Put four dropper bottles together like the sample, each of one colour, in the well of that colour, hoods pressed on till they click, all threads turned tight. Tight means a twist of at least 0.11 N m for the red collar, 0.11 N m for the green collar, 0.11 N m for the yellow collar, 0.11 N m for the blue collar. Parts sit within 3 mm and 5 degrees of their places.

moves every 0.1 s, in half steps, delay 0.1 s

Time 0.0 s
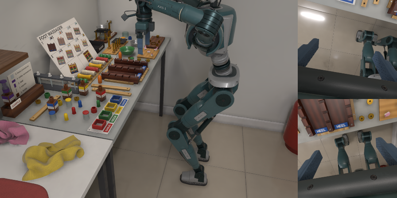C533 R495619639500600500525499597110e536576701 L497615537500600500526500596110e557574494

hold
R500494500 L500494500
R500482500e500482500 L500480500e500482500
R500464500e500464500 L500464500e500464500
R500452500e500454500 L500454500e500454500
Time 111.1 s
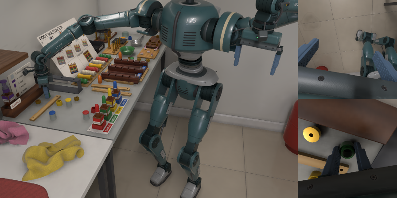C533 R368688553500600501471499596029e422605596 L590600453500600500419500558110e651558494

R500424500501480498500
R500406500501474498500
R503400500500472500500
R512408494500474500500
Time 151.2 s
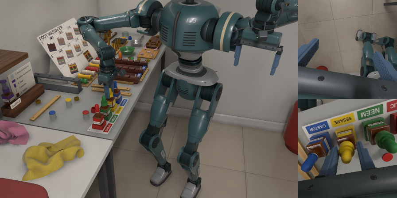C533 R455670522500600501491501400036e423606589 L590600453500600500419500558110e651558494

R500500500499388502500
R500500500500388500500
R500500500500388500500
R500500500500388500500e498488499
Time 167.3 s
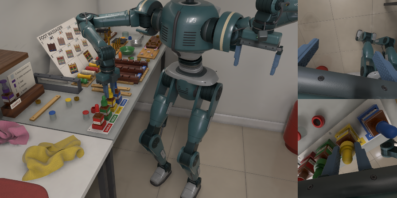C533 R456670522500600502577499564029e422602587 L590600453500600500419500558110e651558494

R501500498499612502500
R500500500498612499500
R500500500497612500500
R500500500499612502500
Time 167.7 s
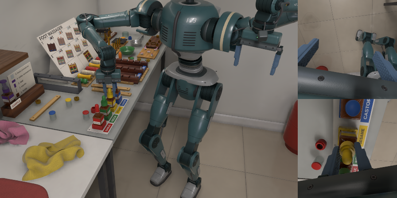C533 R456670522500600501599500486029e422603588 L590600453500600500419500558110e651558494

R501500498500610500500e500502500
R500500497500610500500
R498500499500612500500
R500500500499612502500
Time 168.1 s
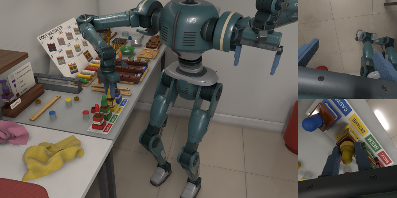C533 R456670522500600501558501418029e422604588 L590600453500600500419500558110e651558494

R500500500499612502500e500506503
R500500500500610500500
R498500499500594500500
R498500499499570502500
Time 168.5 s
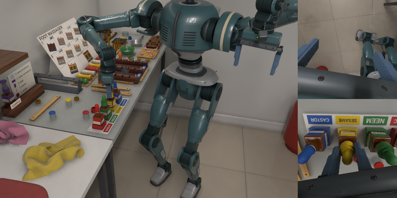C533 R456670522500600501480501402029e423606588 L590600453500600500419500558110e651558494

R498500499499540502500
R498500499500516500500
hold
hold
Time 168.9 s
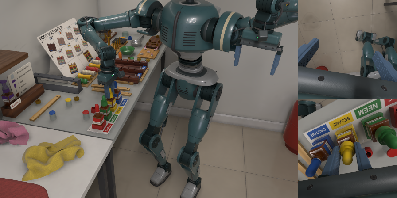C533 R456670522500600501457501410029e423606588 L590600453500600500419500558110e651558494

R500500500499500502514
hold
hold
R500500500
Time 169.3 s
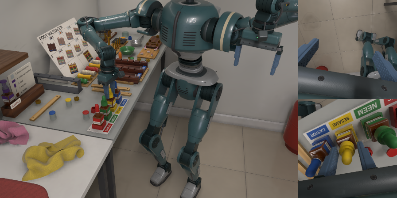C533 R456670522499600501457501410043e423606588 L590600453500600500419500558110e651558494

hold
R500490500
R500478500e497482500
R496458505
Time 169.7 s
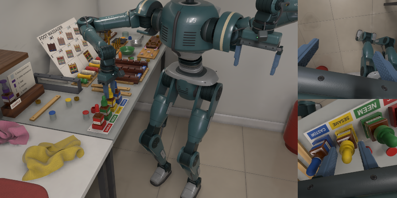C533 R456668522499600501457500410043e422605588 L590600453500600500419500558110e651558494

R492440509500496500500
R479440529498484499500
R464454548501470498500
R453470562501464498500
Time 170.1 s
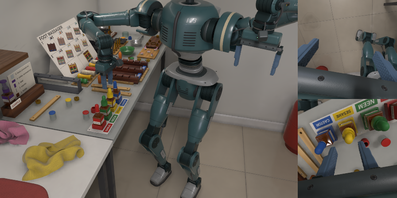C533 R451656528500600501467501405043e422599597 L590600453500600500419500558110e651558494

R447484566500464500500
R447494570500464500500
R447498570500462500500
R447500570500462500500
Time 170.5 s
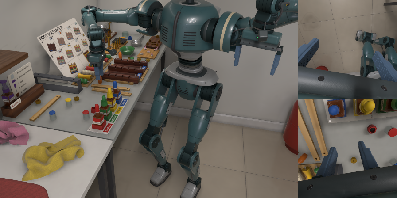C533 R440654543500600500494500400043e425598616 L590600453500600500419500558110e651558494

R445500569500462500500
R445500569502462501500
R445500569502464501500
R447500570500464500500
